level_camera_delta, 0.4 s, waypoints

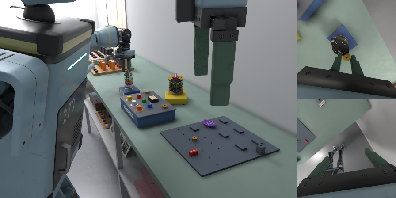R 78 106 326, 0 100 0, -2 0 -100, 110. L -150 399 1468, 1 100 0, -88 1 48, 27. Base. Camera 547, -2 37 93, 100 4 0

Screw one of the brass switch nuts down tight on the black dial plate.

R500500500 L500500500500491500508 B500500500
